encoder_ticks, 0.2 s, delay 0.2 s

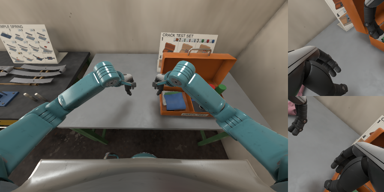R joints 45 24 -46 117 27 -95 54, 468 -75 978, -7 14 -99, 99 10 -5, 30, tips 15 24 124, 21 69 126, 4 69 125. L joints 50 27 -53 117 31 -91 59, 467 74 977, -6 -14 -99, -99 11 5, 30, tips 15 -24 125, 21 -69 125, 4 -69 125. Torso joints 352. Base. Head 0 54. Camera 125 0 1398, 58 0 -81, 0 -100 0
2562,2316,1519,3378,2359,968,2659,30,15,24,124,21,69,126,4,69,125,2621,2361,1442,3378,2401,1007,2723,30,15,-24,125,21,-69,125,4,-69,125,352,0,0,2048,2049,2666

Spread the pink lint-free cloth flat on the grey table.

2562,2316,1520,3378,2360,969,2658,30,15,24,124,21,69,126,4,69,125,2622,2360,1442,3376,2402,1008,2722,30,15,-25,125,21,-70,125,4,-70,125,352,20,123,2048,2049,2666
